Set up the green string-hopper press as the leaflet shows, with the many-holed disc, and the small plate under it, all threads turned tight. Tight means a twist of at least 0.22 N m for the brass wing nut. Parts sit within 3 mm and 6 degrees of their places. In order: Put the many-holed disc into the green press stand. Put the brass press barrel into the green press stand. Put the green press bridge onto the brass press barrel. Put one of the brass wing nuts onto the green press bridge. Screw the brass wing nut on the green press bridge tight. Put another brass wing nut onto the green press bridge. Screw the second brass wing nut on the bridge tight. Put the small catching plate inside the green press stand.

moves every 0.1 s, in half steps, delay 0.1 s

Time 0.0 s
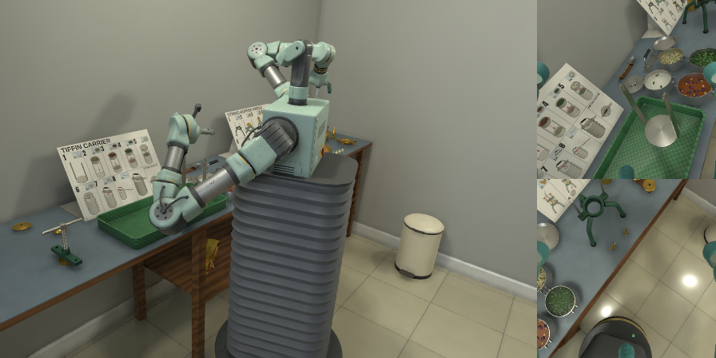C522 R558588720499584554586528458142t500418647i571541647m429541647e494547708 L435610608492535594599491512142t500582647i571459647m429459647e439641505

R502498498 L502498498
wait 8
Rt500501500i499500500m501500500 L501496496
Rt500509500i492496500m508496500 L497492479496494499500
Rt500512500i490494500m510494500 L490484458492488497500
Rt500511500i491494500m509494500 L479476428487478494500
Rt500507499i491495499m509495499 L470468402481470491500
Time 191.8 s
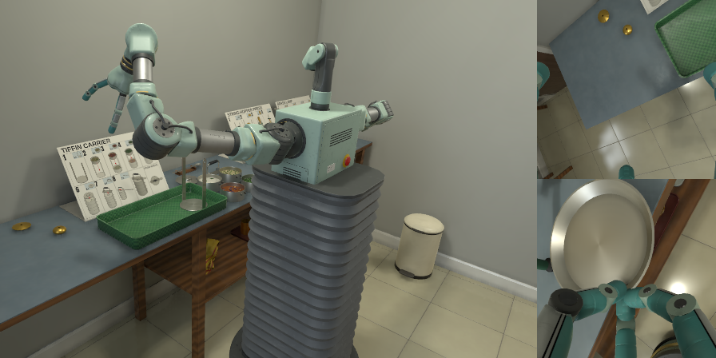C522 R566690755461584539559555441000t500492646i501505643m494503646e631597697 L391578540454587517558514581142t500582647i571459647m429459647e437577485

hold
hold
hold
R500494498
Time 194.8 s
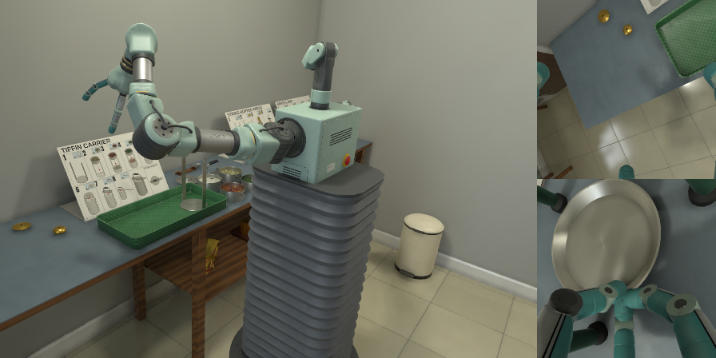C522 R535697779466581548563558448000t500491646i500505643m492501646e595604714 L391578540454587517558514581142t500582647i571459647m429459647e438577484

R502502498
R502504498
R502506498
R502506498
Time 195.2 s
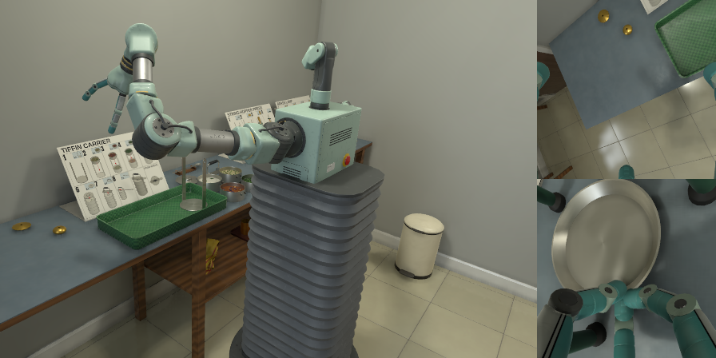C522 R535697779466581548563558448000t500491646i500505643m492501646e595604714 L391578540454587517558514581142t500582647i571459647m429459647e438577485

R502508498
hold
hold
hold
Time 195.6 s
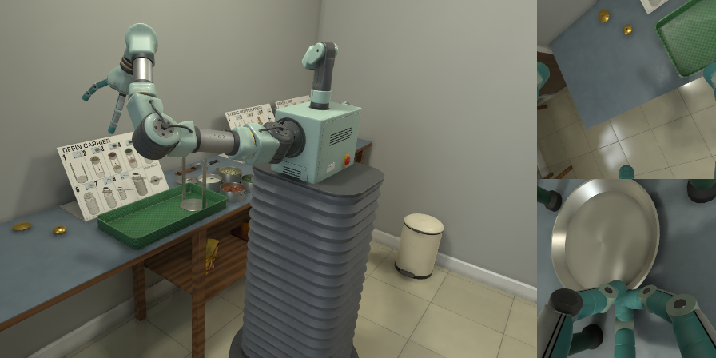C522 R535699779466581549563558448000t500492646i500505642m493502646e594605714 L391578540454587517558514581142t500582647i571459647m429459647e438577485

hold
hold
hold
R503498496
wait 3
Rt500518489i485487486m523488482
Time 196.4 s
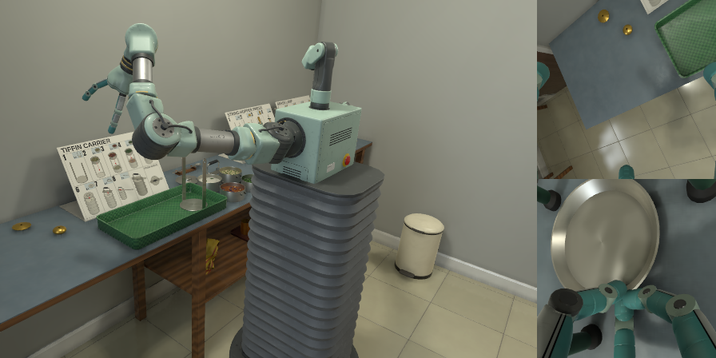C522 R535699779466581549563558448000t500492646i499505642m493502646e594605714 L391578540454587517558514581142t500582647i571459647m429459647e437577485

R501496496t500506497i494495496m509496495
R503496496t500499500i501500500m500501500
R503494494t500498500i502501500m499501500
Rt500498499i503501500m498501499
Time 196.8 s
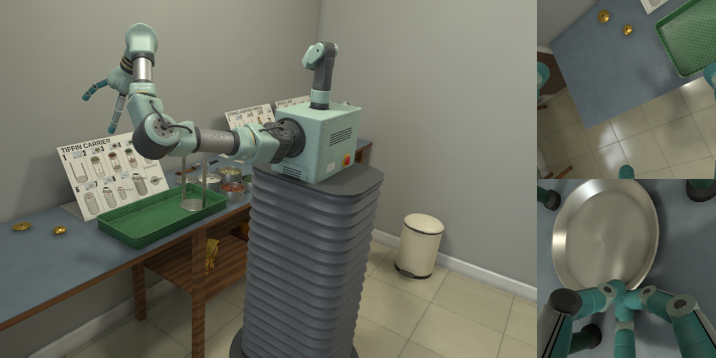C522 R535699779466581549563558448000t500490647i500506643m492502646e594605714 L391578540454587517558514581142t500582647i571459647m429459647e438577485

R505490495t500497499i504502500m498502499
R508482489t500491500i511503502m493506500
R513470482t500493501i512503503
R518456472i510502503m495505501
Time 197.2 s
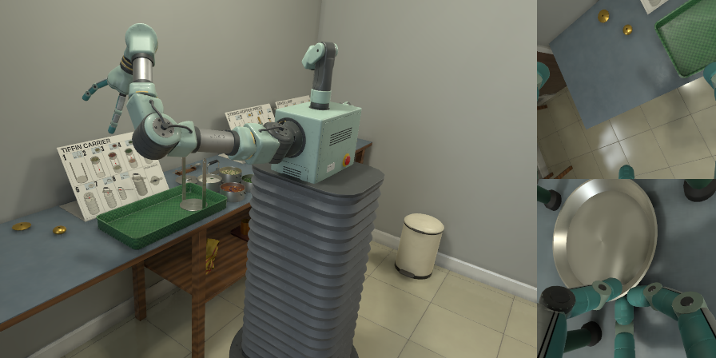C522 R536698778466581549563558448009t500485646i506508643m488505646e596605713 L391578540454587517558514581142t500582647i571459647m429459647e438577485

R523446467i506501502
R526440463t500499500
R526440463i502500501
R523446467
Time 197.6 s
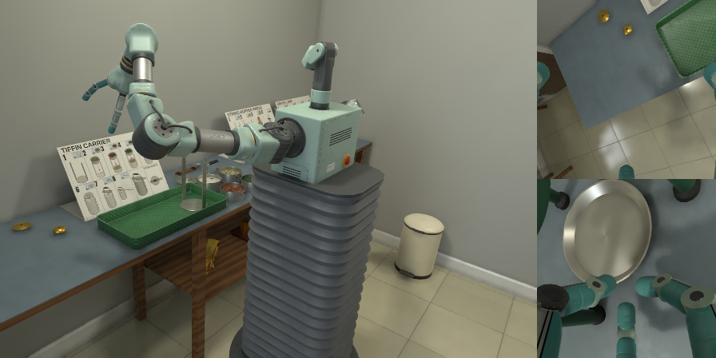C522 R539691774466581549563558448022t500480647i516510646m483510647e604601712 L391578540454587517558514581142t500582647i571459647m429459647e438577485

R518454472i501500500
R511468481
hold
hold
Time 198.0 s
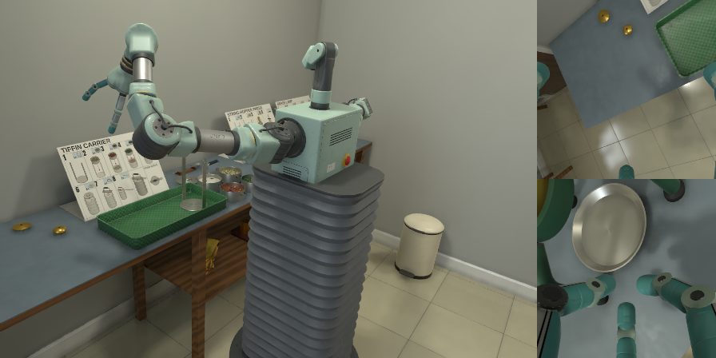C522 R542684769466581549563558448023t500480647i517510646m483510647e612598709 L391578540454587517558514581142t500582647i571459647m429459647e437576485

hold
hold
R509484491t500492500i508504500m493504500
R519470483t500484500i515508500m485509500
R531450470t500479500i519511500m481511500
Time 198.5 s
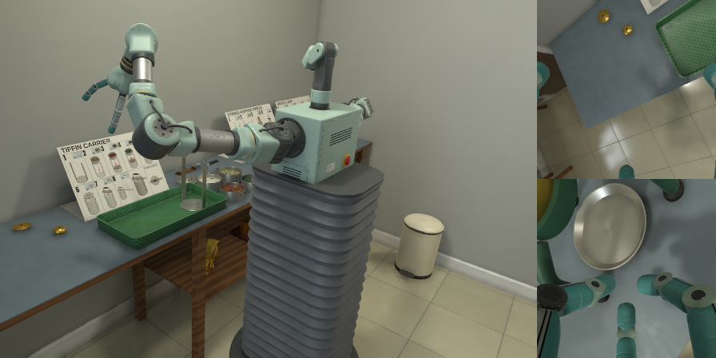C522 R542683769466581549563558448027t500478647i518511646m482511647e613597708 L391578540454587517558514581142t500582647i571459647m429459647e437577485

R538438463
R543430458
R543428456i503502500
R538436461
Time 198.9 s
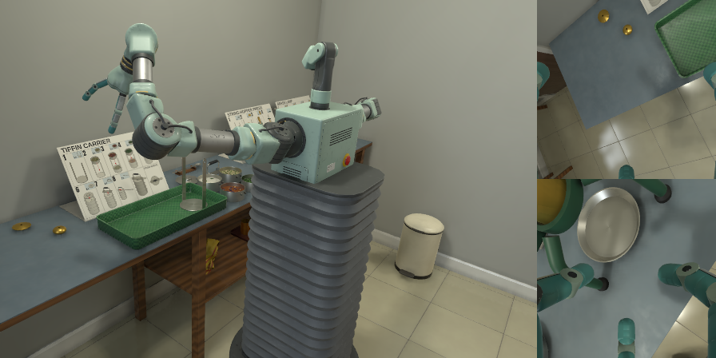C522 R547675764466581549563558448068t500458647i536521646m464521647e622596704 L391578540454587517558514581142t500582647i571459647m429459647e437576485

R531446468
R519466479
hold
hold
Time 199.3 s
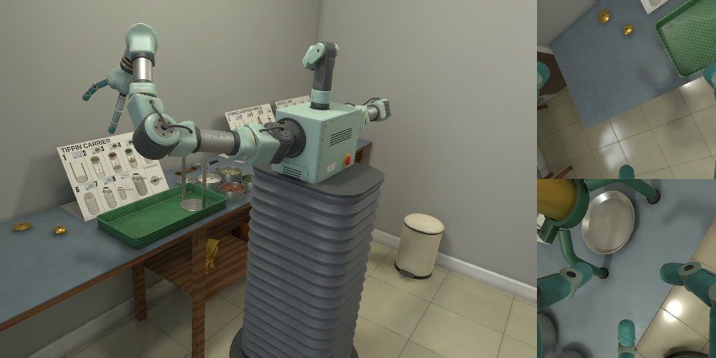C522 R553666759466581549563558448070t500457647i537521646m463521647e630595698 L391578540454587517558514581142t500582647i571459647m429459647e437576485

R502496498
hold
hold
hold
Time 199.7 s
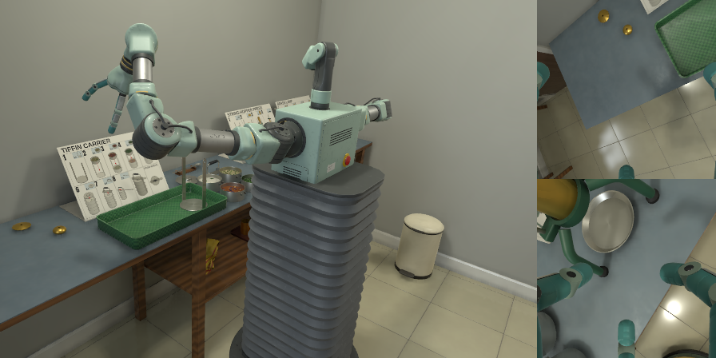C522 R553666758466581548563558448070t500457647i537521646m463521647e631595698 L391578540454587517558514581142t500582647i571459647m429459647e437576485

hold
hold
hold
hold
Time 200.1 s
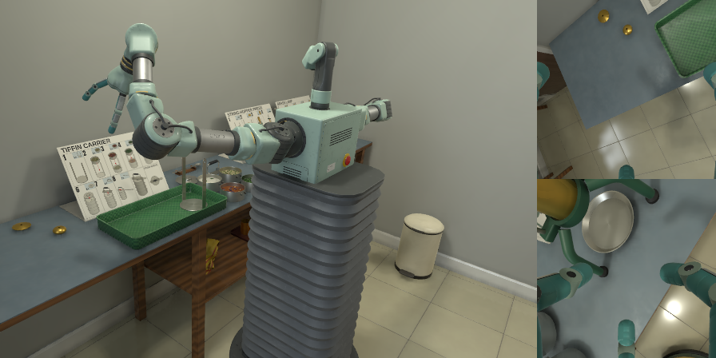C522 R553666758466581549563558448070t500457647i537521646m463521647e631595698 L391578540454587517558514581142t500582647i571459647m429459647e437576485

done
